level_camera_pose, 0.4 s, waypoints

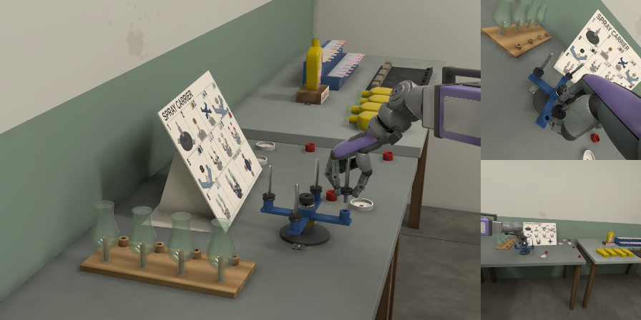R 234 599 1529, 0 100 0, -95 0 30, 20, tips 15 29 122, 24 64 123, 7 65 123, -8 28 64, -17 31 57. Base. Camera 720, 1 33 94, 100 -2 0
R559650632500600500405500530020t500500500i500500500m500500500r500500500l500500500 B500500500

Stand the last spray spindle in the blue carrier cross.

R558652632500600500405500530006t502516495i498491498m500493498r500500499
